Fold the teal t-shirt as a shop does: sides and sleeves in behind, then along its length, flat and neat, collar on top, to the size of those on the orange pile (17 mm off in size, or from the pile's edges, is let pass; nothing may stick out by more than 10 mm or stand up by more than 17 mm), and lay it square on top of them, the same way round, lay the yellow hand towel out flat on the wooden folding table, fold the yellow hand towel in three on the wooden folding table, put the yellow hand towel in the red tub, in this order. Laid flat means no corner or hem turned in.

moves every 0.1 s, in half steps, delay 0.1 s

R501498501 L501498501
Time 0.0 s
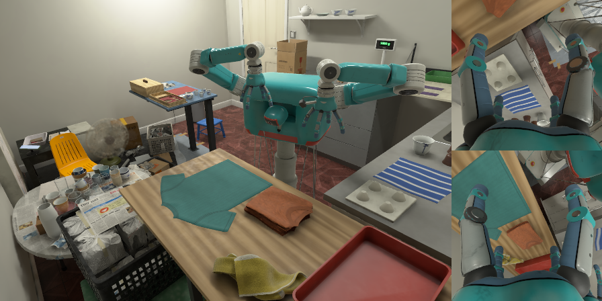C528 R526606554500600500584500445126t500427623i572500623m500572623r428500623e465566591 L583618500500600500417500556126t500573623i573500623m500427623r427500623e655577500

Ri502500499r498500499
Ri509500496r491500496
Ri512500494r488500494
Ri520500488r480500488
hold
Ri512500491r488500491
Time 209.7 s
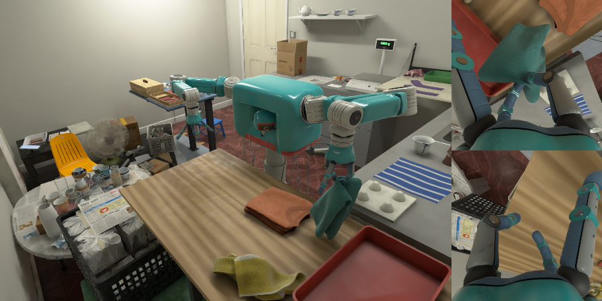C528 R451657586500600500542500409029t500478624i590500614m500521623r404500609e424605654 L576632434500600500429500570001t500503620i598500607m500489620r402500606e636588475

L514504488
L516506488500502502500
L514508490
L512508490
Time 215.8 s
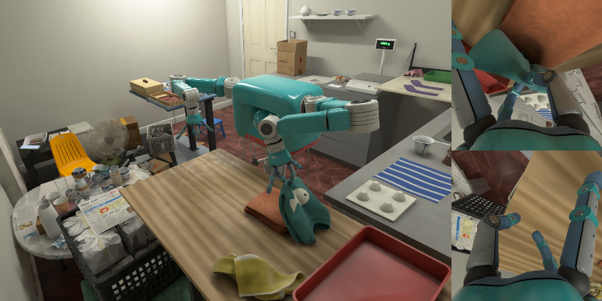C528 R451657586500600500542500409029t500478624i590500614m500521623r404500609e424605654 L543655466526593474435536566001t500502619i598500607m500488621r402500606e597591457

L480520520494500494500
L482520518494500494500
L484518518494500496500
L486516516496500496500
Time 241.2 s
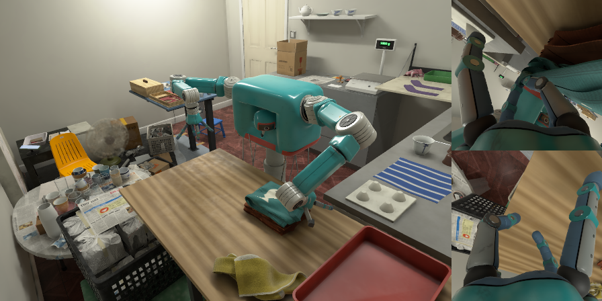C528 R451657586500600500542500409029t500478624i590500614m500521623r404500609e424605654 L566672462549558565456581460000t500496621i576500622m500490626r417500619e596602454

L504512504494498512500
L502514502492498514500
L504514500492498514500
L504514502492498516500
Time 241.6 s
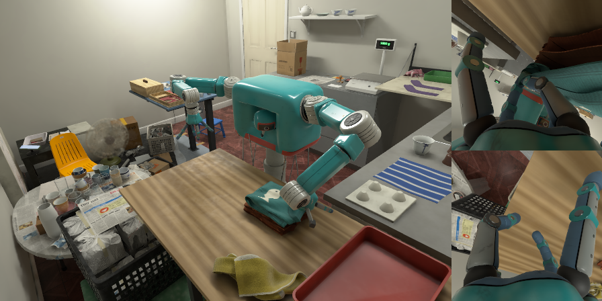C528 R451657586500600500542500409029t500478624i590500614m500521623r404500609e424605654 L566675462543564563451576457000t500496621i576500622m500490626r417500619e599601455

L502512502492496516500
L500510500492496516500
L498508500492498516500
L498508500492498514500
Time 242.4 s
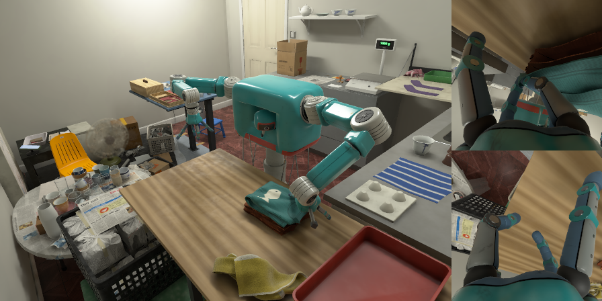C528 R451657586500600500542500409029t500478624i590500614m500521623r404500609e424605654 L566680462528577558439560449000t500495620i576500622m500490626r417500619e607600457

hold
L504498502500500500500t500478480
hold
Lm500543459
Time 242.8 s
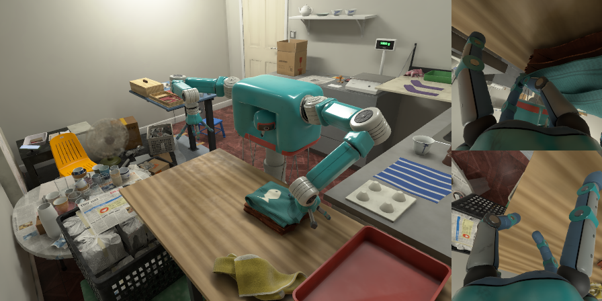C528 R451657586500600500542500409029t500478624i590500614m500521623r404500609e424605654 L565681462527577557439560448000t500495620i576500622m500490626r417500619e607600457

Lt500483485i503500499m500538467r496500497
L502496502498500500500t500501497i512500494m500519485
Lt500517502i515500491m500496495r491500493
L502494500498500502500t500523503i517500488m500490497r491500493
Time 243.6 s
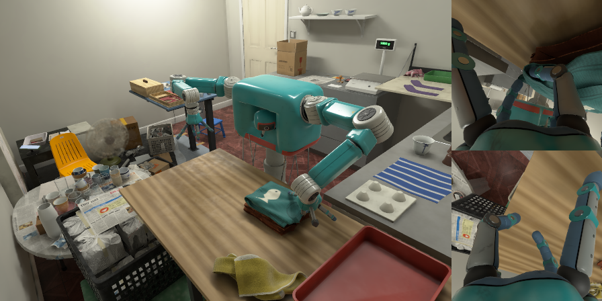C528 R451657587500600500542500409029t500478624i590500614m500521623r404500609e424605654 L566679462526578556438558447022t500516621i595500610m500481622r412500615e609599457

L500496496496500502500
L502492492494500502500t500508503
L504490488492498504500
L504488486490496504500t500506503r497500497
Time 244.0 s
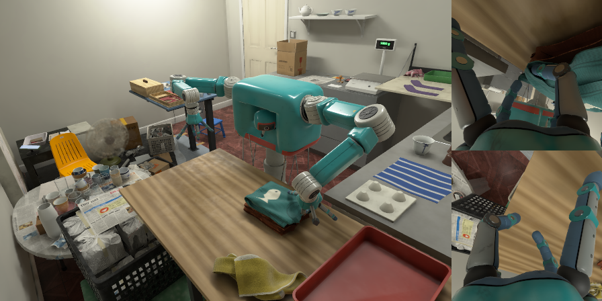C528 R451657586500600500542500409029t500478624i590500614m500521623r404500609e424605654 L566678461524581553438555445028t500522623i596500609m500480623r410500614e611597458

L504488488490498504500
L504488490490498504500t500498500
L504492494t500495499r496500497
Lt500494498
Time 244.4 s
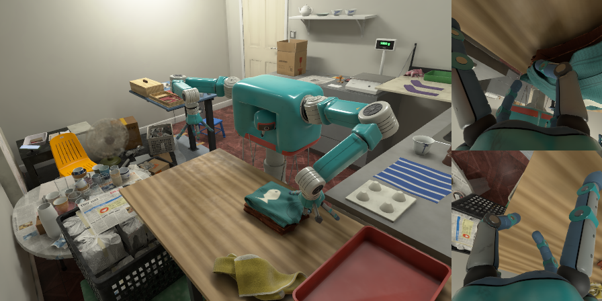C528 R451657586500600500542500409029t500478624i590500614m500521623r404500609e424605654 L567676458521585548437549440031t500525625i596500609m500480623r411500614e614596460

hold
Lr497500497
Lr497500497
L502486500494500502500r497500497
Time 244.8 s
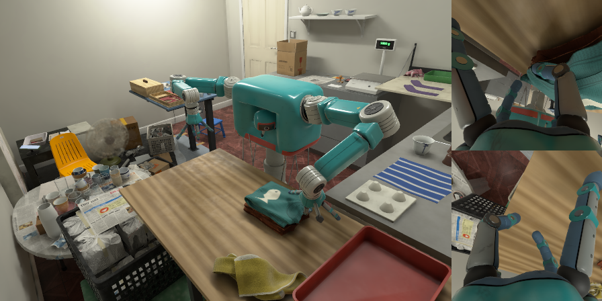C528 R451657586500600500542500409029t500478624i590500614m500521623r404500609e424605654 L567676458521585548437549440027t500520623i596500609m500480623r407500612e614596460

L504472496486500502500r498500498
L504462496480498504500r496500496
L502456498478498506500
L498450498474500507500
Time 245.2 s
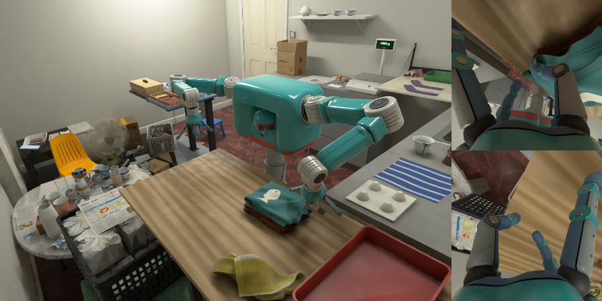C528 R451657586500600500542500409029t500478624i590500614m500521623r404500609e424605654 L567669456517591537436539433026t500520623i596500609m500480623r408500612e620592463

L496448500472504507500
L490444504470506507500
L486442508470506507500
L480442512468506507500
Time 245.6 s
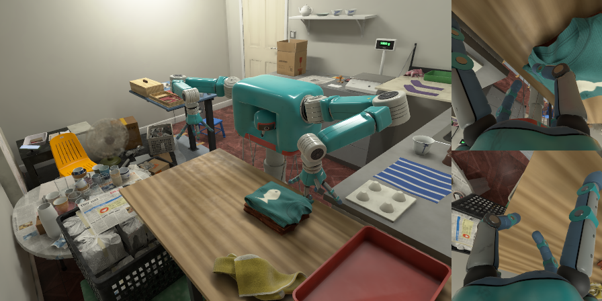C528 R451657586500600500542500409029t500478624i590500614m500521623r404500609e424605654 L565659456514597518433522429026t500520623i596500609m500480623r408500612e625590466

L474444517468506509500
L466446521468506509500
L462448523468506507500
L457450527468506507500
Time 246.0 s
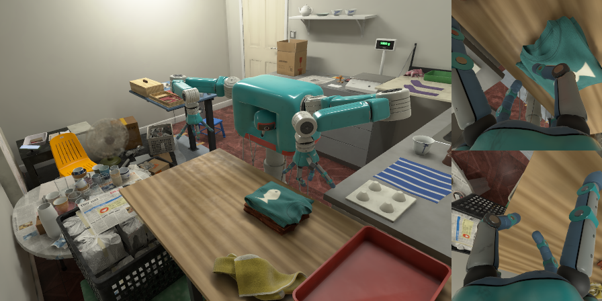C528 R451657586500600500542500409029t500478624i590500614m500521623r404500609e424605654 L558647460508599490429499430026t500520623i596500609m500480623r408500612e626587468

L455454529470506509500
L455458529474506507500e460478487
L457464529476504507500e452472489
L459468527478504504500e452476487
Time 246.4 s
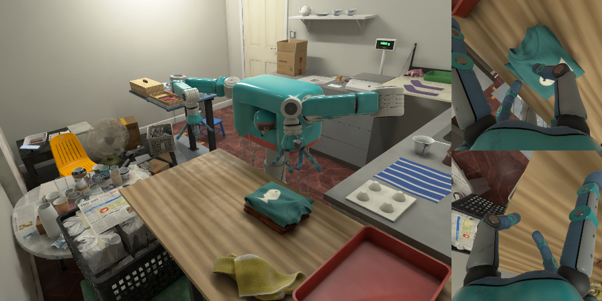C528 R451657586500600500542500409029t500478624i590500614m500521623r404500609e424605654 L549639465502596472427483434026t500520623i596500609m500480623r408500612e621584466

L465474525482504504500
L478484516488502502500
hold
L500498502
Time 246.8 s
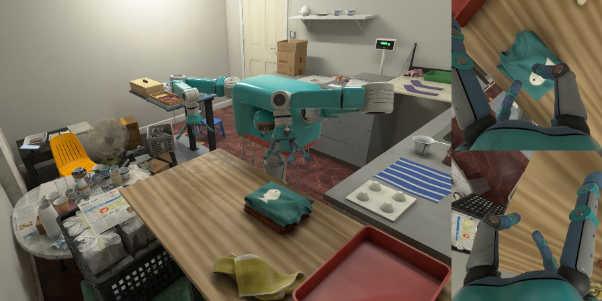C528 R451657586500600500542500409029t500478624i590500614m500521623r404500609e424605654 L542634469499592461426473438026t500520623i596500609m500480623r408500612e611580464

hold
Lt500502500m500498500
L498504502502500500500t500510500m500490500
L496514506504500500500t500518500m500482500
L492526508506498498500t500524500m500475500
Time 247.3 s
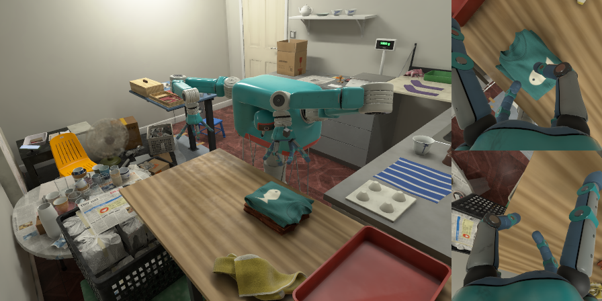C528 R451657586500600500542500409029t500478624i590500614m500521623r404500609e424605654 L542635469499593462426474438036t500525623i596500609m500476623r408500612e611580464

L488532508506498498500t500527500m500472500
L486536510508498496500t500521500m500477500
L488538510510498496500
L486542512510498496500
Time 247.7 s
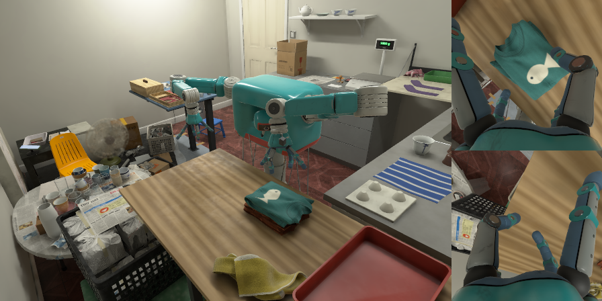C528 R451657586500600500542500409029t500478624i590500614m500521623r404500609e424605654 L539643471502594467426479436093t500554624i596500609m500447624r408500612e606581462

L484546512508498498500
L484548512510498498500
L484548512510498496500e464512491
L484548514510498496500
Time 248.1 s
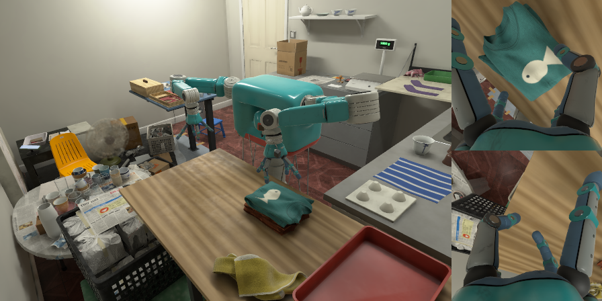C528 R451657586500600500542500409029t500478624i590500614m500521623r404500609e424605654 L536655474506597475427487433100t500557623i596500609m500443624r408500612e597585459

L482546514510498496500
L484546512510496496500
L486544510510496496500
L486538510508498498500
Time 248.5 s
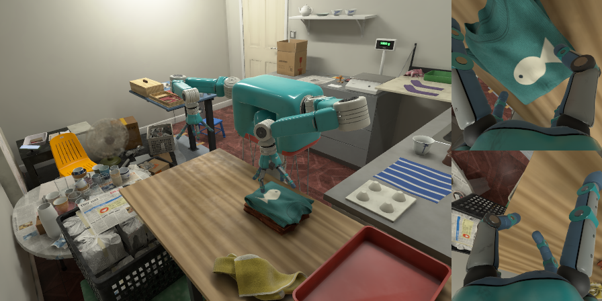C528 R451657586500600500542500409029t500478624i590500614m500521623r404500609e424605654 L532666477510598483428495430100t500557623i596500609m500443624r408500612e589590457

L488534510506498498500
L490530510506498498500
L492526508506500498500
L496516504504500500500
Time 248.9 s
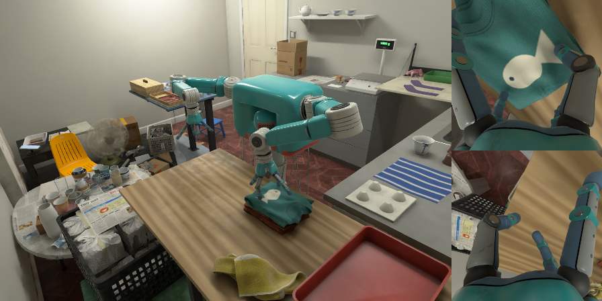C528 R451657586500600500542500409029t500478624i590500614m500521623r404500609e424605654 L529673479512598487429499430100t500557623i596500609m500443624r408500612e584594456

hold
hold
L500496502
hold
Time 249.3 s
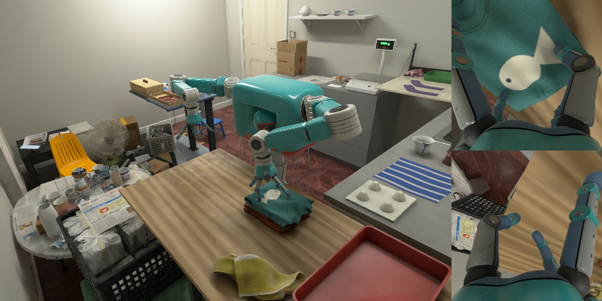C528 R451657586500600500542500409029t500478624i590500614m500521623r404500609e424605654 L529674479511599488429500429100t500557623i596500609m500443624r408500612e584594455

hold
L502502500
L502508500
L502510500
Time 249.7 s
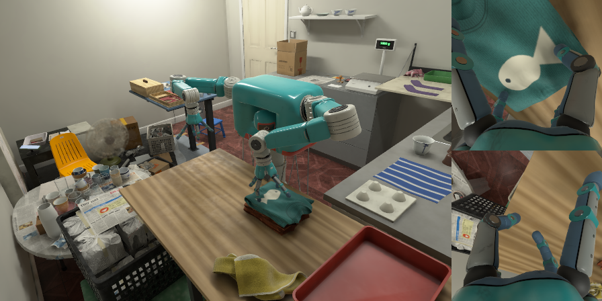C528 R451657586500600500542500409029t500478624i590500614m500521623r404500609e424605654 L529675479511599488429500430100t500557623i596500609m500443624r408500612e584595455

L500510502
L502510502
L502508500
hold
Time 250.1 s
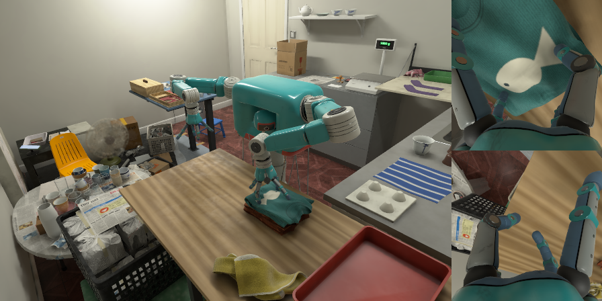C528 R451657586500600500542500409029t500478624i590500614m500521623r404500609e424605654 L529677479512599488429500430100t500557623i596500609m500443624r408500612e583596455

hold
L500498502
hold
Lm500500499
hold
L502502500
hold
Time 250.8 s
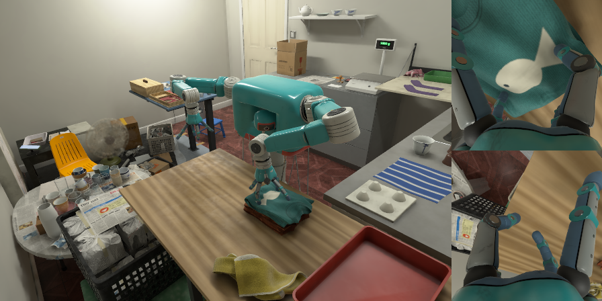C528 R451657586500600500542500409029t500478624i590500614m500521623r404500609e424605654 L529678479511599488429500430100t500557623i596500609m500443623r408500612e583596455

hold
L500500502
hold
hold
L502500500m500501501
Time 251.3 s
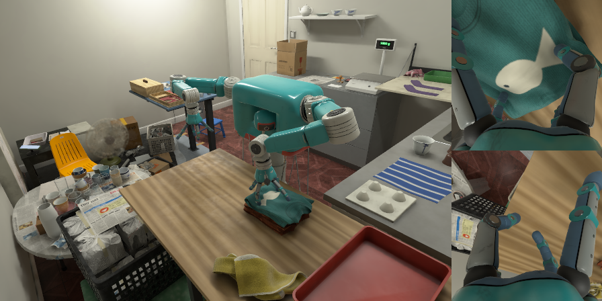C528 R451657586500600500542500409029t500478624i590500614m500521623r404500609e424605654 L529678479511599488429500429101t500557623i596500609m500443623r408500612e583597455

L502502500
L502502502
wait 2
L500500502
L498500504
L496500504t500499499
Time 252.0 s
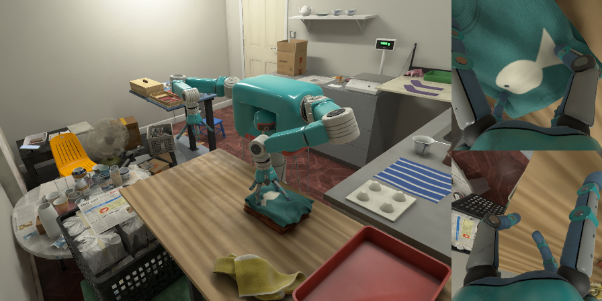C528 R451657586500600500542500409029t500478624i590500614m500521623r404500609e424605654 L529679479512599488429500429100t500557623i596500609m500443623r408500612e583597455

L496500504
L496500506500500500500
L496500506
L496500506
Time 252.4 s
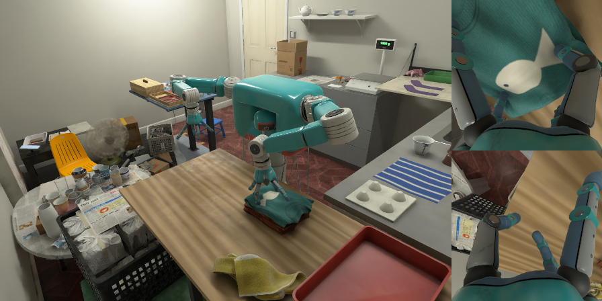C528 R451657586500600500542500409029t500478624i590500614m500521623r404500609e424605654 L528679480512599488429500429100t500556622i596500609m500443623r408500612e582597455

L496500506t500501501e490494502
L496500506e490494502
L496498504
hold
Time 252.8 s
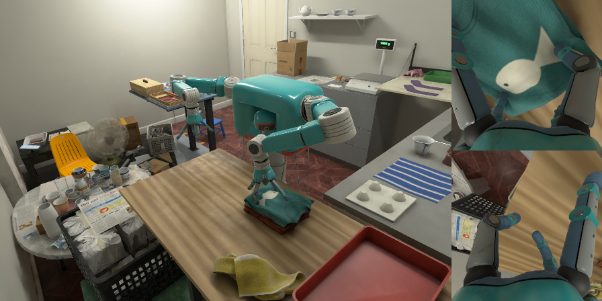C528 R451657586500600500542500409029t500478624i590500614m500521623r404500609e424605654 L528679481512599488429500429100t500557623i596500609m500443623r408500612e580596455

L498500502
hold
L500500502
hold
Lm500502500
hold
L500496502
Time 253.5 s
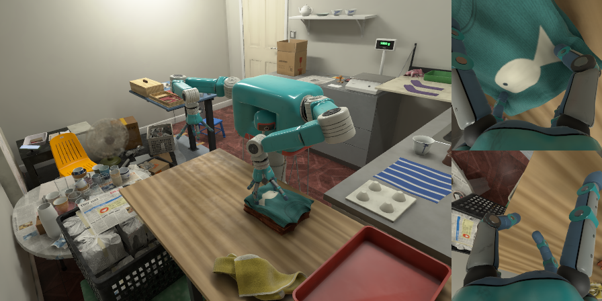C528 R451657586500600500542500409029t500478624i590500614m500521623r404500609e424605654 L527679481512599488429500429100t500557623i596500609m500443623r408500612e580596455

L500480502
L500464502498500500500
L502452500496500500500
L506448498492502502500m500499500
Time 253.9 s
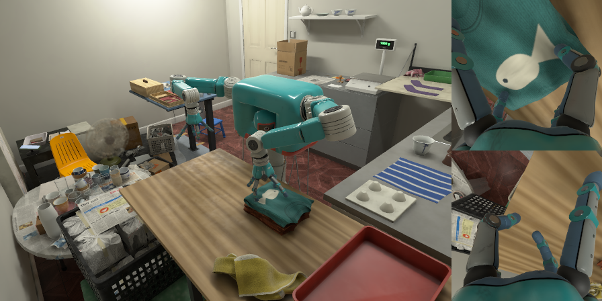C528 R451657586500600500542500409029t500478624i590500614m500521623r404500609e424605654 L527673481512598487429499429099t500557623i596500609m500444623r408500612e581593456

L510446496488504504500
L518446492486504506500
L524446485486504506500
L532448479486504506500
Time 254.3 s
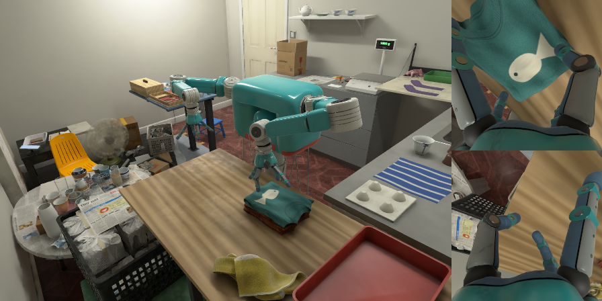C528 R451657586500600500542500409029t500478624i590500614m500521623r404500609e424605654 L530661479507597477427489432100t500557623i596500609m500444623r408500612e588587457

L539452475486504506500
L543458471486504506500
L545466469486502506500
L545472469488502506500
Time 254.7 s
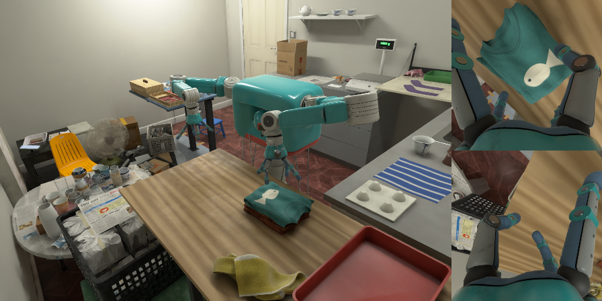C528 R451657586500600500542500409029t500478624i590500614m500521623r404500609e424605654 L539653472502594467426479436100t500557623i596500609m500444623r408500612e602585460

L541480471490502504500
L534486477492502502500
L520492488
hold
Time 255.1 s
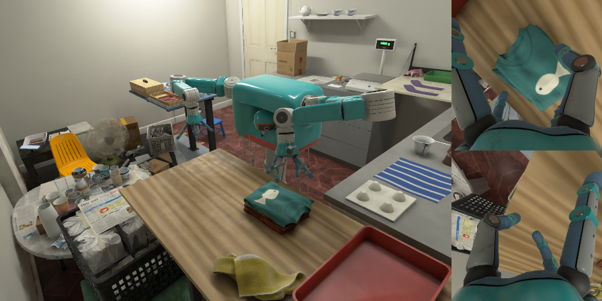C528 R451657586500600500542500409029t500478624i590500614m500521623r404500609e424605654 L546650467499592462426474438100t500557623i596500609m500444623r408500612e613585463

hold
Lm500499500
L502502496504500502500t500501500m500498500
L504504490508500504500
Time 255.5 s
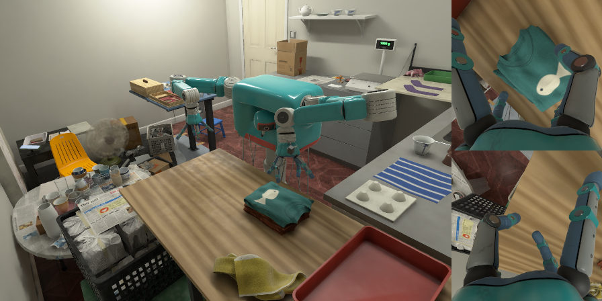C528 R451657586500600500542500409029t500478624i590500614m500521623r404500609e424605654 L546650467499593463426474438101t500557623i596500609m500443623r408500612e614585463

L506508484512500504500
L506512482516500504500t500501500
L508518482518500504500
L508520482518498504500
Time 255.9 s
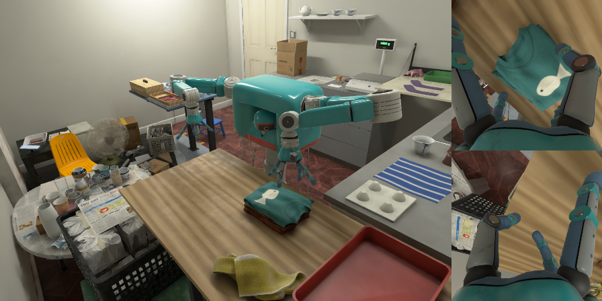C528 R451657586500600500542500409029t500478624i590500614m500521623r404500609e424605654 L547653463496596473427479435103t500558623i596500609m500442623r408500612e619587464

L508524482518498506500
L506528484520500506500
L506532484520500506500
L504536486520498506500
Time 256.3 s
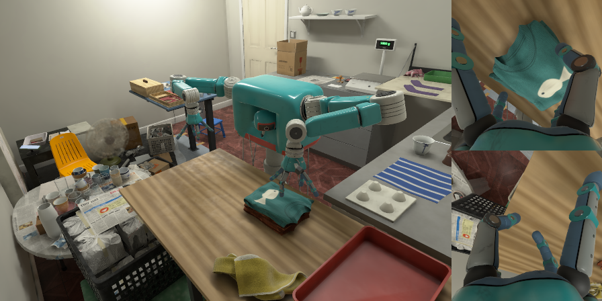C528 R451657586500600500542500409029t500478624i590500614m500521623r404500609e424605654 L548660459493599488428486432103t500559623i596500609m500442623r408500612e623589465

L504538488522498506500
L504538490522500506500
L504536492520500504500
L504536496518500504500
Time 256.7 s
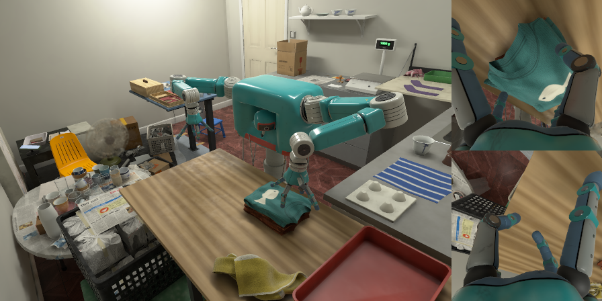C528 R451657586500600500542500409029t500478624i590500614m500521623r404500609e424605654 L548667457490599502429494430103t500559623i596500609m500442623r408500612e623590465

L502534498514500504500
L502532500510500504500e490504494
L502530500506498502500
L500524500
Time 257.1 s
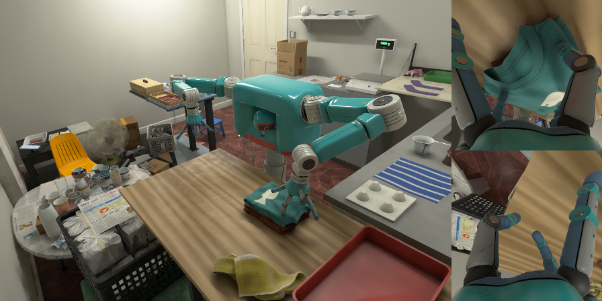C528 R451657586500600500542500409029t500478624i590500614m500521623r404500609e424605654 L549676457487598512429500429103t500559623i596500609m500442623r408500612e620592463

L502514502500500500500
hold
hold
L500498500m500499500
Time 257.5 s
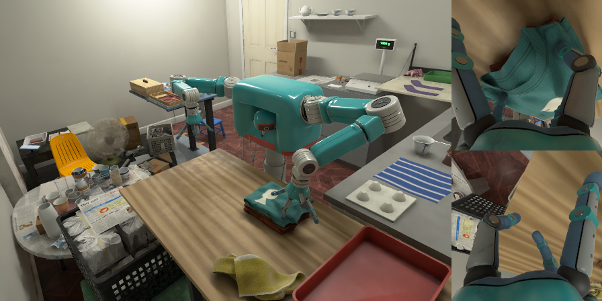C528 R451657586500600500542500409029t500478624i590500614m500521623r404500609e424605654 L549678457487598512429500429104t500559623i596500609m500442623r408500612e620593463

hold
L500500500
L502502502
L502504502
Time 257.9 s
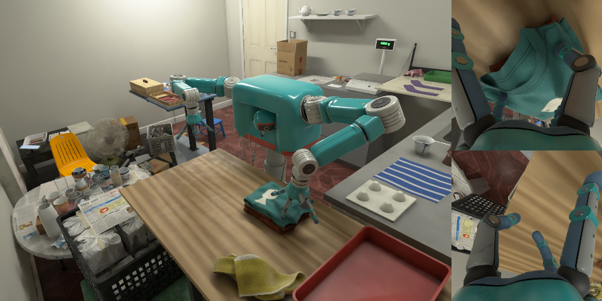C528 R451657586500600500542500409029t500478624i590500614m500521623r404500609e424605654 L549678457487598512429500429104t500559623i596500609m500441623r408500612e620593463

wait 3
Lt500502500m500494500r497500497
Lm500498501
Lm500498501
Lm500498501
Lm500496501
Lm500496500
Lm500495500
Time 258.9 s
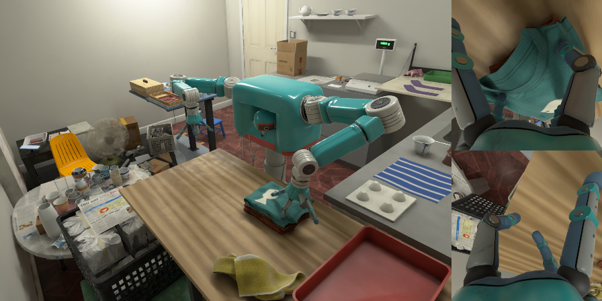C528 R451657586500600500542500409029t500478624i590500614m500521623r404500609e424605654 L549679457487598512429500429111t500560623i596500609m500436625r408500612e620593463

Lm500493499
hold
Lm500493498
hold
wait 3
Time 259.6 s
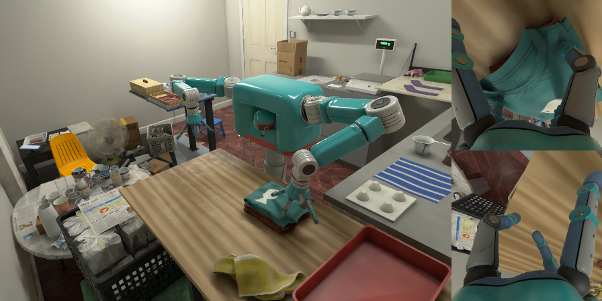C528 R451657586500600500542500409029t500478624i590500614m500521623r404500609e424605654 L549679457487598512429499429118t500560623i596500609m500429623r408500612e620593463

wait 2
L500498500e502508498
Le506516498
hold
Le508516500
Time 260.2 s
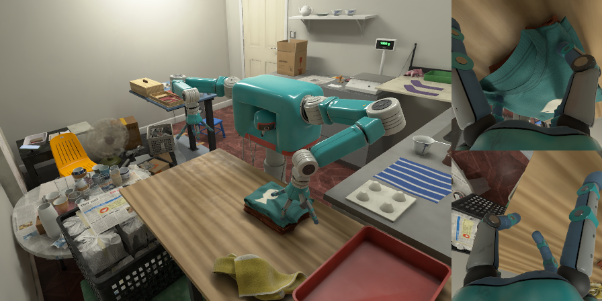C528 R451657586500600500542500409029t500478624i590500614m500521623r404500609e424605654 L549679457487598512429500429119t500560623i596500609m500428623r408500612e620595462

L500498500e510520500
Le506524498
Le504522498
Le508518500
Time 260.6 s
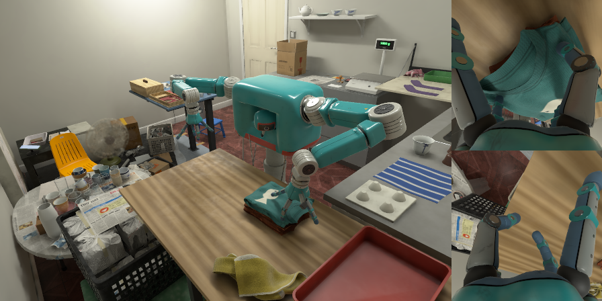C528 R451657586500600500542500409029t500478624i590500614m500521623r404500609e424605654 L549679457487598512429500429119t500560623i596500609m500428623r408500612e622599462

Le506522500
Le508522500
Le508524500
L500498500500502498500e504524498
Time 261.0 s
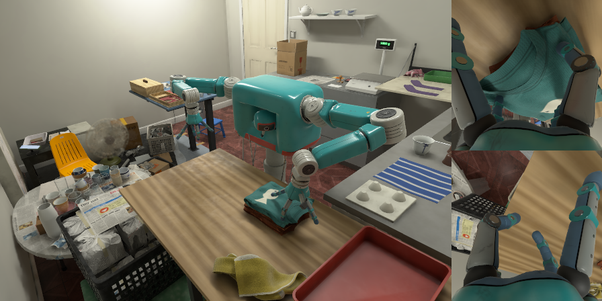C528 R451657586500600500542500409029t500478624i590500614m500521623r404500609e424605654 L549679457487598512429499429119t500560623i596500609m500428623r408500612e624604462

Le504530498
Le508532500
Le506536500
L502490502498500500500e506526502
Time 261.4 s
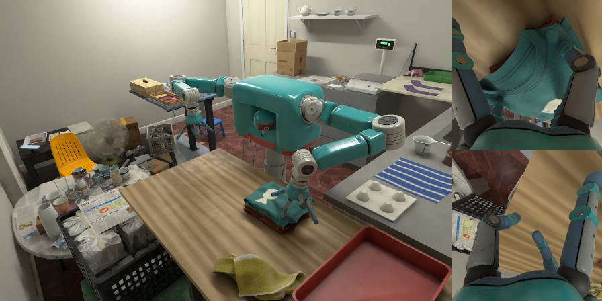C528 R451657587500600500542500409029t500478624i590500614m500521623r404500609e424605654 L549679457488598513429500430119t500560623i596500609m500428623r408500612e625610462

L502472500496500498500
L500456502492500494500
L500444504484500494500
L502440508478500494500
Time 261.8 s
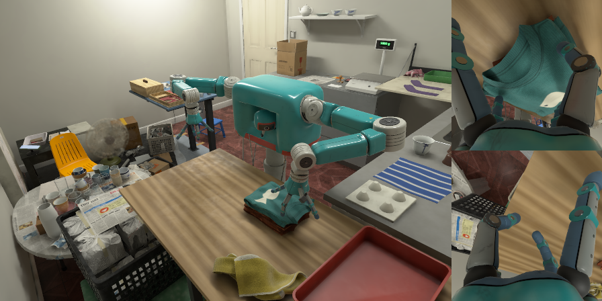C528 R451657586500600500542500409029t500478624i590500614m500521623r404500609e424605654 L549671457490599506429497430120t500561623i596500609m500427623r408500612e626609463

L502438514472502493500
L502440520468502493500
L501442526468502495500
L503448532470502495500
